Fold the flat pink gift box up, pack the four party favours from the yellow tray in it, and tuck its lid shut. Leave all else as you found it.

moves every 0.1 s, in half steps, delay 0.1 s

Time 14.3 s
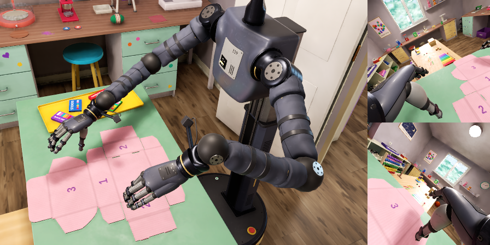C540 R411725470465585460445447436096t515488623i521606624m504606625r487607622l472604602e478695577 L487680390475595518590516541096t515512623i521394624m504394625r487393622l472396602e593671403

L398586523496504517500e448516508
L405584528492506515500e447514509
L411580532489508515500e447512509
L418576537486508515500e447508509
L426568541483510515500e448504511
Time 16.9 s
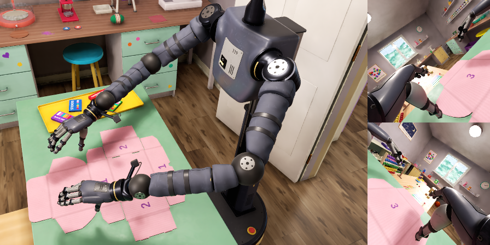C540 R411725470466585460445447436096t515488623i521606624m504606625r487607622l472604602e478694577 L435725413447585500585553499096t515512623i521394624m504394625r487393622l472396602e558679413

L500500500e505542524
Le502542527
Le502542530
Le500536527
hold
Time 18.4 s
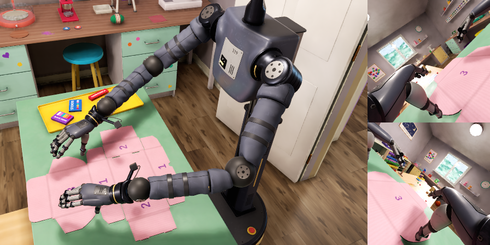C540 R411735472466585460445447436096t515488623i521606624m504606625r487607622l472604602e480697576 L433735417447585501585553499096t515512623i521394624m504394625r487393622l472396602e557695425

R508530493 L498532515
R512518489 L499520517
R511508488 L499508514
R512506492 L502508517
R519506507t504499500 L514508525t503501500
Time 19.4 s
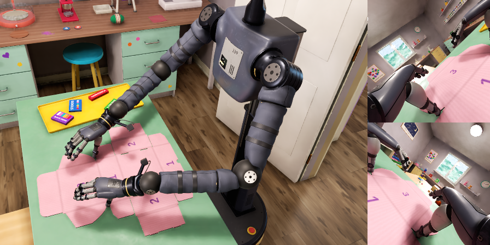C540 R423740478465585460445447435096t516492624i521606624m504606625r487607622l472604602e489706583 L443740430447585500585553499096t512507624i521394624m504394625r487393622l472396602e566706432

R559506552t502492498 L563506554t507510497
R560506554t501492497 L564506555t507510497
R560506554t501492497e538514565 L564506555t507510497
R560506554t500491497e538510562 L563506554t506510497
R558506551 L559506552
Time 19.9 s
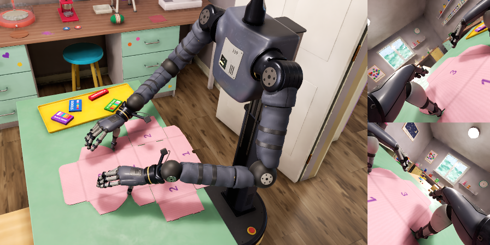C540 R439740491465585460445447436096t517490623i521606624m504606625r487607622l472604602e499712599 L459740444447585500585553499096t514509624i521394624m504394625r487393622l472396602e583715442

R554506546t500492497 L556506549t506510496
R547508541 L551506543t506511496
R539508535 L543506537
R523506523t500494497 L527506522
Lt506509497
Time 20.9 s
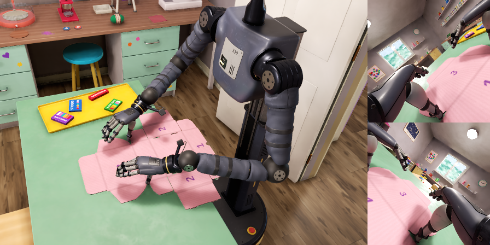C540 R451740502466585460445447435096t515484621i521606624m504606625r487607622l472604602e510713612 L472740455447585500585553499096t517515622i521394624m504394625r487393622l472396602e597720452

R501466502t500503501 L500466500t501502499
Rt500505502 Lt496494502
L502498499t495492503
hold
B499500500
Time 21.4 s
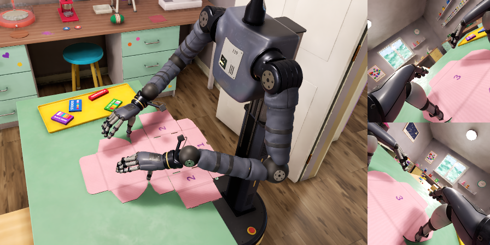C540 R451735502466585460445447436096t515487622i521606624m504606625r487607622l472604602e508712613 L472735455447585501585553499096t516514622i521394624m504394625r487393622l472396602e596720452

L500500500 B492500500
B478500500
B463500500
B451500500
B445500500
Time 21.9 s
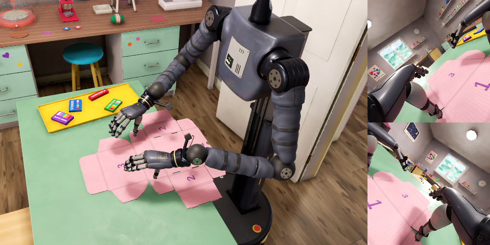C540 R461735507466585460445447435096t515487623i521606624m504606625r487607622l472604602e516712617 L481735459447585501585553499096t515512623i521394624m504394625r487393622l472396602e604720455

B443500500
B447500500
B456500500
B469500500
B485500500
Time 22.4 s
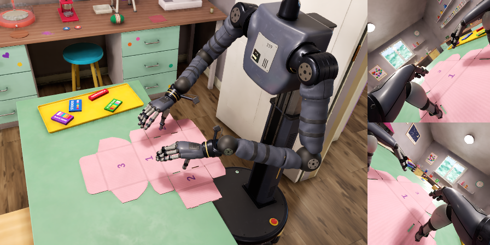C540 R487734519465585460445447436096t515487623i521606624m504606625r487607622l472604602e541712629 L507734471447585500585553499096t515512623i521394624m504394625r487393622l472396602e630720467

hold
hold
Le501496492 B500500500
Le502486469
Le502478448
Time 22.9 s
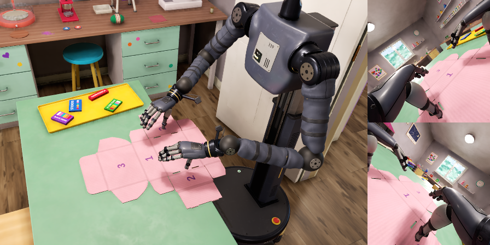C540 R488735519466585460445447436096t515487623i521606624m504606625r487607622l472604602e545712630 L508735472447585500585553500096t515512623i521394624m504394625r487393622l472396602e633719468

Le500472442
Le498470443
Le495468446
R501496502 L501498502e493470450
R503478500 L503478503e494476463
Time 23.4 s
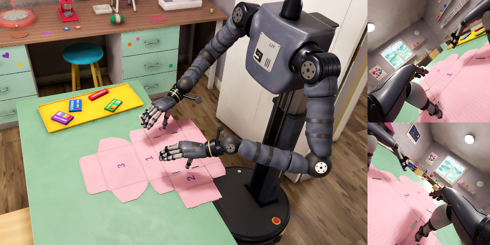C540 R488735519466585460445447436096t515487623i521606624m504606625r487607622l472604602e545712630 L509735472447585500585553499096t515512623i521394624m504394625r487393622l472396602e633712454

R502466499 L503466503
R504476489502492499500 L511478509500496494500
R508496479504484499500 L521500518501488489500
R511506467507476499500 L533512535503482482500
R517510459509470498500 L541516544504478478500
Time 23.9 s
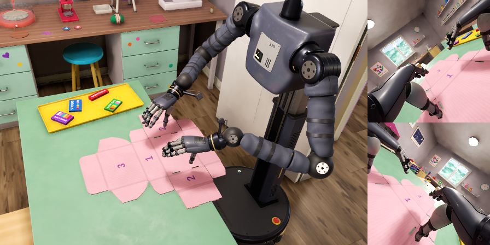C540 R490731516469586459450449430096t515487623i521606624m504606625r487607622l472604602e540709630 L512731475452588498588548505096t515512623i521394624m504394625r487393622l472396602e633710451

R519510454507466496500 L551516546503478479500
R520512453507464496500 L560516544501480483500
R521510455510464496500 L572512543499486493500e551514546
R523510456510464496500 L582508542498490501500e575500540
R524510455507466496500 L589506541498494504500
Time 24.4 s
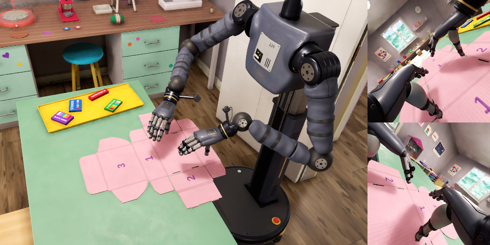C540 R496734504485590459474457414096t515487623i521606624m504606625r487607622l472604602e522698624 L529735486465593492591536521096t515512623i521394624m504394625r487393622l472396602e640718466

R524510455507466496500 L589506541500494506500
R526510456509464495500 L588512543497494508500
R522510462510466496500 L585520540496494511500
R518516469509472498500 L581532538495492515500e605452565
R513522475506478498500 L579542535493492519500e595444566
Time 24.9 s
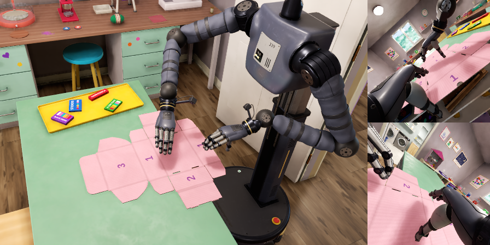C540 R502737492499593464502464407096t515487623i521606624m504606625r487607622l472604602e505679609 L553739497458590488586544526096t515512623i521394624m504394625r487393622l472396602e668712480

R508526485503486497500 L574546536493494519500e579446556
R506530495 L571546536492496518500e552456523
R503530500 L557550535493496517500e524476500
R502522499 L540556531496494517500
R501522502 L518562530496494514500
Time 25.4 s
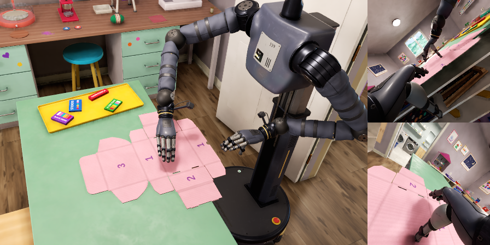C540 R504743489503594466509466406096t516486622i521606624m504606625r487607622l472604602e503676601 L570751506444581480576559527096t515512623i521394624m504394625r487393622l472396602e685700490

Rt499503501 L495566528496496511500
L477560523497496508500
L466546516498498504500
Rt498504501 L458530507500498503500
Rt497504501 L452518500
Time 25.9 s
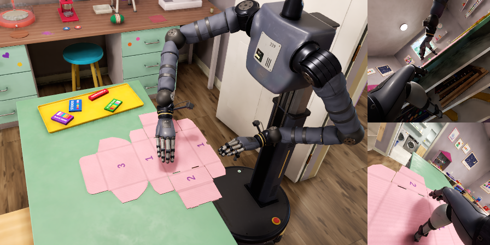C540 R503743489503595468509468406096t517487622i521606624m504606625r487607622l472604602e503676600 L567766512438575476569567527096t515512623i521394624m504394625r487393622l472396602e676708493

L455504497
Rt496502500 L468490496
Rt496501500 L483482499
Rt495498499 L494482500
Rt495497499 L499474498500500497500
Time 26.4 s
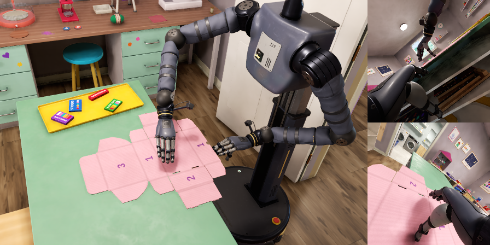C540 R503744489503595468508468406096t517487622i521606624m504606625r487607622l472604602e503676600 L559765512438574476569567528096t515512623i521394624m504394625r487393622l472396602e671712496

Rt495497499 L500464500502500493500
Rt495498499 L497456500504500489500e528480529
R504516505497498500500t494499499 L492450497505500488500e526480539
L483444493505500488500m500497499e519484542
L474442488505500485500m500495499e503496521
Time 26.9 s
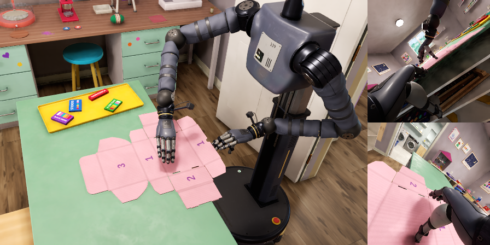C540 R504743489503595468509468406096t515486621i521606624m504606625r487607622l472604602e503676600 L560754512445580478574560530096t515512623i521395624m504397626r488395622l472396602e676708502

L466444485507500483500r500496499e484512503
R501516504 L457448482507500481500m500493499e468526496
L452456478507500478500m500493499r500496499e446540484
Rt498499499 L446466478510500475500m500493499r500496499e422552462
Rt499498499 L445478477512502471500m500494499e404554451
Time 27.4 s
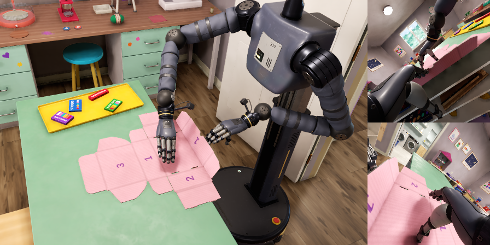C540 R504743489503595468509468406096t513487621i521606624m504606625r487607622l472604602e503676600 L551741508459590483583545534096t515513623i521394624m504395625r488393622l472396602e671712504

L445488477512502471500r500499500e393550450
L446498478510502472500r500502500e391540452
Rt499498499 L449506481509500474500e397528452
L456512483509500476500e412516452
L466518485507500481500e429508453
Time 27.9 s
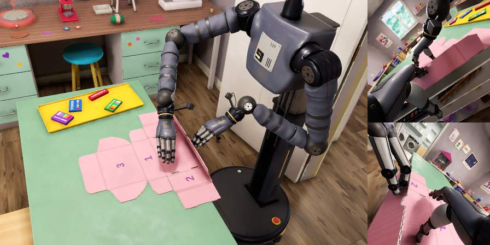C540 R503744489503595468509468406096t514487621i521606624m504606625r487607622l472604602e503676600 L539738503480598492591522536096t515512623i521394624m504392625r488393621l472396602e645723492

L474522486505500485500e451504463
Rt500498499 L481522490504500489500m501499500e470502481
L492508497m500500501
L506496500500500497500m500499501
L522486507500500500500m500500501
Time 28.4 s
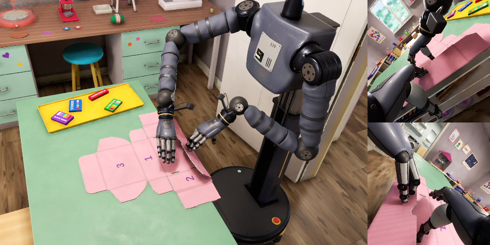C540 R504744489503595468509467406096t513487621i521606624m504606625r487607622l472604602e503676600 L536740502487599495592514537096t515512623i521394624m504392625r488393621l472396602e634724485

Rt501497500 L540478515498500501500e540498521
L551482522498500501500
L554490525
L537498518e529492491
Rt501498499 Lm501500500e496496459
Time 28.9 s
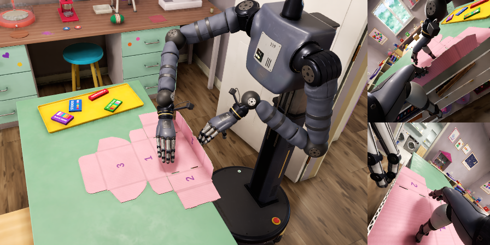C540 R503743489503595468509468406096t514486622i521606624m504606625r487607622l472604602e503676600 L547735507485599494592516536096t515512623i521394624m504393626r488393621l472396602e645723489

L500502500e473496439
Rt501497499 Le466494434
L500502500t500494501i500505501m500507499r500507500l500504502e470492444
L505498503t500488501i500512501m499513499r500512500l500509505e486494469
L511492506502502499500t500492501i500507501m499512500r500506500e497496487
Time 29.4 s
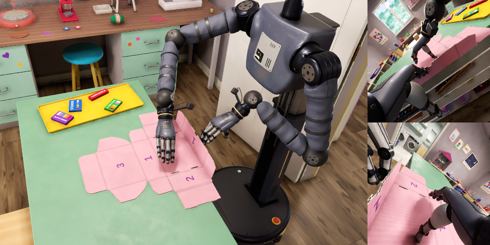C540 R503743489503595468509468406096t515486621i521606624m504606625r487607622l472604602e503676600 L549735507486599494592516536096t515509624i521398625m505397625r488397621l472398604e640721475

L514476507502508496500t500494500i500505500m500506500r500505500e486494478
L511466504502512493500t500495500i500502500e470492465
Rt501498499 L503466500502514493500t499499500i500500499r500501500l501500500e466494474
L499474498502512493500t499500500i500501500r500501500e474498486
L496486498502506496500t500501500
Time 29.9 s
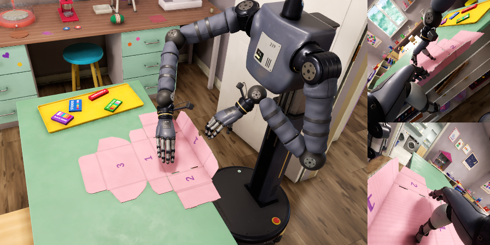C540 R503744489503595468509468406096t515486621i521606624m504606625r487607622l472604602e503676600 L552729508489599497595511528079t515500624i521405625m504406625r488404621l472404607e635719469

L497494500
hold
hold
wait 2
L496502498
L494502500
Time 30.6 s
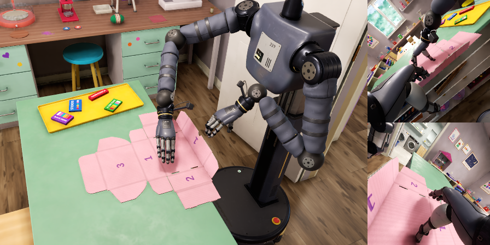C540 R503744489503595468509468406096t515486621i521606624m504606625r487607622l472604602e503676600 L552727508490599497596510527079t515500624i521406626m504406625r488405621l473404607e633719468

Rt501497499
Rt501498499
hold
Rt500504501i500499501m500498500r500498500l500499501 Lt500502500i500498500m500499500r500499500l500499500
R504502505t500514502i500490501m500490500r500490500l500493504 L489500496499506498500t500510499i500493500m500490500r500491500l499493496
R504482505t500516503i500487501m500488500r500488500l500492504 L475496493497512497500i500490499r500490500
R497474508i500487500m500488500r500488500l501492504 L457494487495522497500r500493500
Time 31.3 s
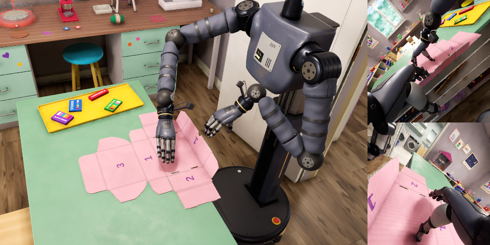C540 R503744490503595468509468406096t514490621i521602625m504603625r488603622l472602603e503676600 L551727508490600497596510525085t515504624i521403626m504403625r488402622l473404606e632719468

R487480519493502498500t500509502i500488500m500488500r500488500l501491504 L444490485492530494500
R474486537492506499500t500502499i500489500m500488500r500488500l500492503 L439490482491534492500
R460486554489508499500t500501498i500494500m500495500r500495500l500490502 L437490483492534494500
R448482565486508499500t500506499i500497500m500495500r500496500l500494501 L435492480493530495500
R443484569486508499500t500506500i500496500m500498500l500497500 L432494477493524495500
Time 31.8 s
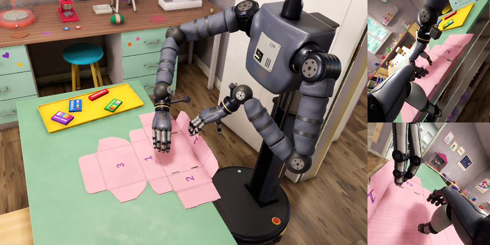C540 R498738497502593462506462408064t515505625i521583625m504585625r488585622l472588609e504677611 L536725504495600492600505499096t515510623i521396625m504396625r488395621l472401605e617716460

R437486568486508499500t500499500i500499500m500499500r500499500l500501500 L427496471496516498500
R432492565483508499500t500502500i500499500m500499500r500499500l500500499 L423500467
R429496562480508502500t501517498i500493499m500495499e541542538 L430514468
R428500560480508502500t500504500i500501500m500499500l500499500 L442530476
R427500559480508502500t500499500 L467554487
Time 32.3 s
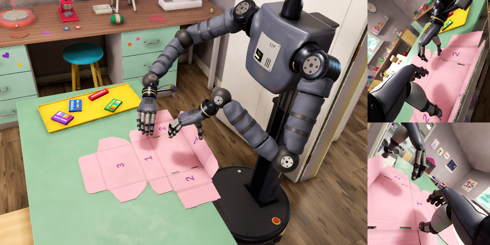C540 R481735514500586449499449414053t515513624i521579625m504582625r488583622l473584609e515688627 L517725496496599490599503486096t515510623i521396625m504396625r488395621l472400605e604711457

R431500558480508502500 L490574495
R442506549482508500500 L506580500
R455514537486506502500 L507570502
R472524519491504502500 L504550502
R485530508 L504530502
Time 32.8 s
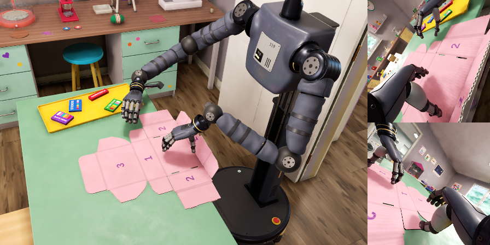C540 R464736528495576435494435425054t515512624i521582625m504582625r488583622l472584609e522696627 L513743494496599490599503486096t515510623i521396625m504396625r488395621l472400605e608713459

R497528500e498506486 L504514502501500507500
R502520499 L506504500502500514500t500499501i500501501m500501501r500501500l500498499
R502510499500500500500 L508500501503500519500t500501500i500499500m500499500r500499500l500496498
L508502501504502520500r500499500
L507504499503502516500i500499500
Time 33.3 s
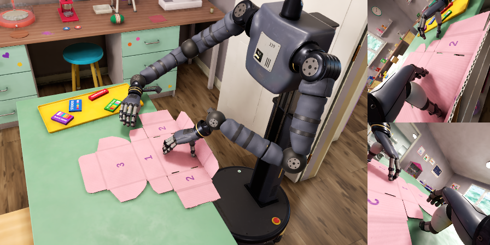C540 R462742529494575434493433426054t515512624i521582625m504582625r488583622l472584609e523699624 L514746495487599491598512486096t514510624i521396625m504396625r488396621l472399604e614715459

Le516500494
hold
Lt501502499
hold
R505500490 Lt502502499
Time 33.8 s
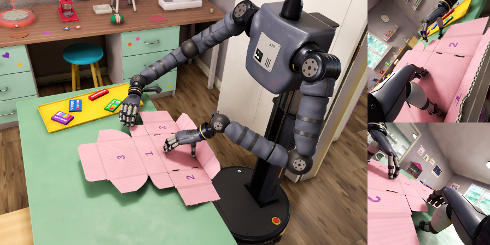C540 R462742529494575434493433426054t515512624i521582625m504582625r488583622l472584609e523699624 L514746495480598492597519485096t514510624i521395625m504395625r488394621l472396603e618715458

R508500479
R513500473 Lt502502500
R513500473
R515500471 Lt502502499
R513500473 Lt502501499i500501500m500501500r500501500l500501500
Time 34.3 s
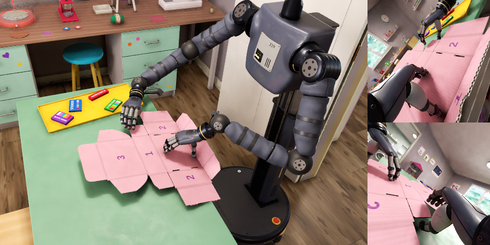C540 R464742524494575434493433426055t515512624i521582625m504582625r488583622l472584609e523700622 L514746495480598492597519485096t515510623i521395625m504395625r488394621l472396603e618715458

R508500479 L500504500499498496500
L497504500499498487500
L494504500498498480500t500499500i500499500
Rt502501500 L493502501495500476500t503499500l500499500
R500498500 L493504501495500476500t501498500
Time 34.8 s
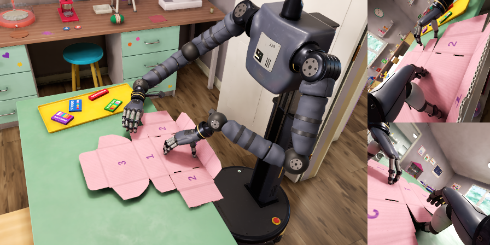C540 R466742520494575434493434426055t514511624i521582625m504582625r488583622l472584609e523700620 L514747495489599491599510486096t515513622i521396625m504396625r488395621l472397603e614714459

R500496500t502501500 L494508500496500477500t503498500
Rt502501500 L497512500497500484500t501499502
R500496500i500498500m500498500r500498500l500499500 L502518499t498499501m499499501
R503492497507494499500t501505500m500499500r500493500l500494500 L503520497t499500501m500498502
R506488495514486498500t501514499i500493500m500497500r500494500 Lt498500500
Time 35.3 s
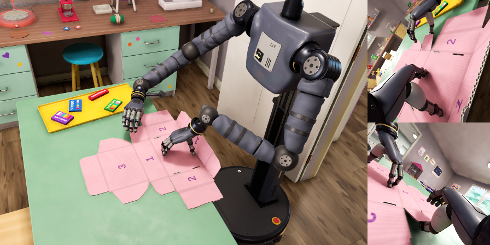C540 R466741520494575434493433426055t515512624i521581625m504582625r488582622l472584609e523700620 L513747495502599488599496486096t517510623i521396625m504397624r488395621l472397603e605713460

R506488492518482500500t502525496i500488499m500494499 Li501500500m500497502
R509492492520482498500t503533491i500483497m500491498
R511492491520482498500t502520495i500491498m500495499e466460495
R511492491520482501500t499488503i500503501m500500501r500498500l500499500
R509490492520482501500m500499501r500495500l500496500 Lm501496501
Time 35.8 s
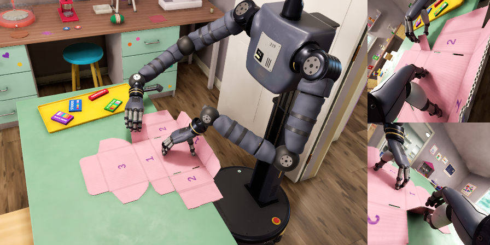C540 R470738518504584446505446416013t517541619i521565623m504573624r488577622l472578609e515692620 L513747495501599488599497486096t516511623i521396625m503397625r488395621l472397603e606713460

R512494492520480501500t499484505i500504502m500500501r500498500l500499500
R511496491520480504500t500496501i500499500m500496500r500495500l500496500 Lm501495501
R509496489520482504500t501502500i500499500m500501500r500494500l500493500
R511496488520482504500t502516496i500494498m500497499
R512496489520482504500t503528491i500488497m500495498l500496500 Lm501495501
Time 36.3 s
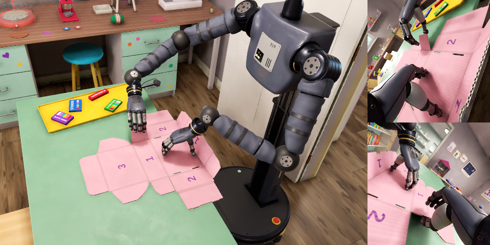C540 R473737517509593463522462410034t514522625i521570625m504572625r488570622l472573609e508684615 L513747495501599488599497486096t515510623i521396625m504397625r488395621l472397603e606713460

R512496489518482505500t504531489i499485496m500492498
R511496488518482505500t505529486i499486495m500492497 Lm501494501
R509498486519482507500t502513494i500494498m500496499
R509498486518480508500t503516491i500489495m500497499
R509500486518480508500t503514492i500487495
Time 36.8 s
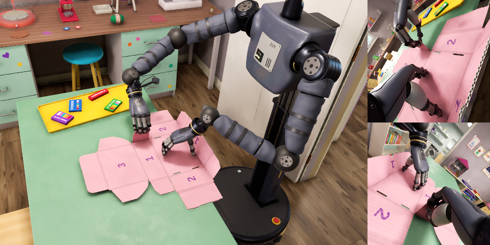C540 R477736515508598482539480410000t516548617i520560623m504563622r488567622l472569609e504678607 L513747495501599488599498486096t515510623i521396625m504397626r488395621l472397603e606714460

R508502485518482508500t503519490i499481493m500493499r500494500l500494500
R507502486516482510500 Lm501494500
R507504486516480510500t503519490i500480492m500494499r500494500l500494500e493476461
R503506492512486508500t504521488i501478491m500494498r500496500l501496500
Rt503522488r500497500 Lm501494500
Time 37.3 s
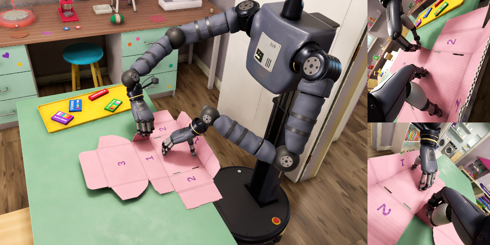C540 R479736512501600498555498416000t516549618i519560624m504559622r488561622l472563609e502673597 L513747495501599488599498486096t515510623i521396625m504396625r488395621l472397603e606713460

R500504500502498499500i498477490l500498500
Rt502523487i497476489m501494498r500498500l500498500
hold
hold
Rt501524486i497474489m500494498r500498500l500498500 Li499500500
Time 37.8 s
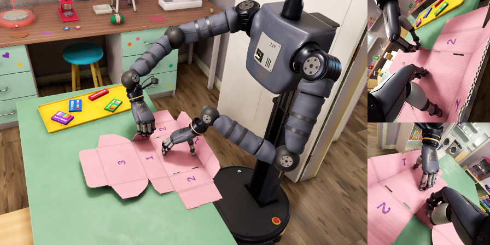C540 R479735511500600500557500418000t518549619i522560625m504558623r488558622l472560610e501671595 L513747495501599488599498486096t515510623i521396625m504396625r488395621l472397603e606713460

hold
R500506503500498500500
R504504505497496505500i498473487m500493497
R507502505492494512500
R509502508488496516500
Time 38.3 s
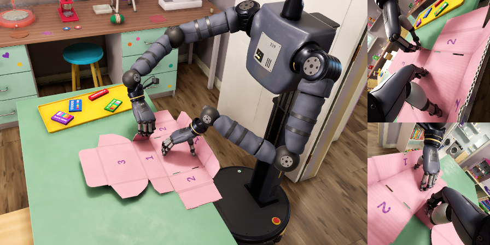C540 R479735512496600498558501419000t517549619i520560625m504558623r488556622l472558609e501671596 L513747495501599488599498486096t515510623i521396625m504395625r488395621l472397603e606713460

R514502509486498518500t502526485i500472487m501492497r500498500l500499500
R518502511485496519500
R523504511483496520500
R527508513482496521500
R530510516482494521500
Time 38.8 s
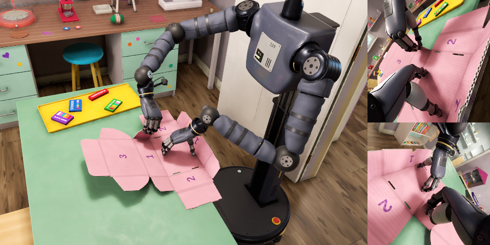C540 R483735513478596484560501420000t517548620i520560626m504557624r488555622l472557609e502673609 L513747495501599488599498486096t515510623i521396625m504395625r488395621l472397603e606713460

R530514516483494520500
R532518515483494520500
R532520515485494519500e514508541 Li500501500
R532524515485494516500 Lm500495501
R529526512488494513500
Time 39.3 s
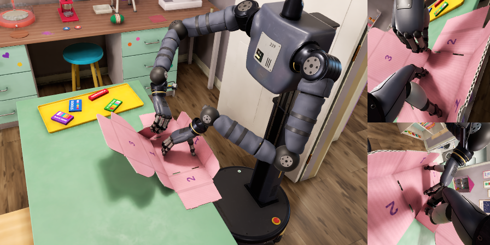C540 R489737516460586468564501423000t517548620i520560626m504557624r488554622l472557609e506675622 L513747495501599488599497486096t515510623i521396625m504395625r488395621l472397603e606713460

R528528510488494511500t501527483i500471485l500499500
R524528509491496508500 Lm501495501
R519530507495496504500
R518532500499492498500
R517536493500490497500
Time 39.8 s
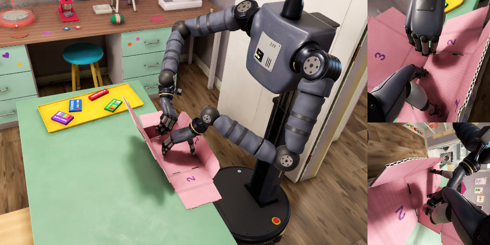C540 R493740519452578459566501425000t516548620i520560626m504556623r488554622l472556609e510678629 L513747495501599488599498486096t515510623i521396625m503395626r488395621l472397603e606713460

R518540487502490496500
R517540485503490495500i500472486m500495498
R512542487t503529481i500475488m500493497 Lm502496500
R509538489 L499516496
R509532492 L499498496
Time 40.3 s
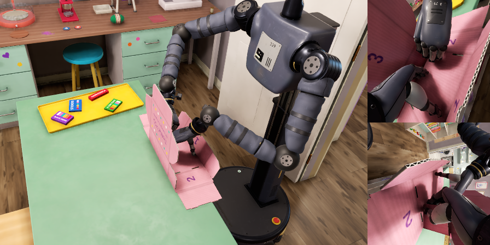C540 R495746517454577457570501428000t521547621i520560626m504553622r488554622l472556609e510681627 L514747495501599487599497486096t515510623i521396625m503395626r488395621l472397603e606713460

L497478497t500492501i500508501m502502500r500505500l500503502
L490466495t500485501i500515501m500513500r500512500l500509504
L489462494t499486500r500512500l500509504
R508532493 L488446492t499489500i500511500m499511500r500512500l500507503
L485432489i500504500m500511500r500511500l500508503
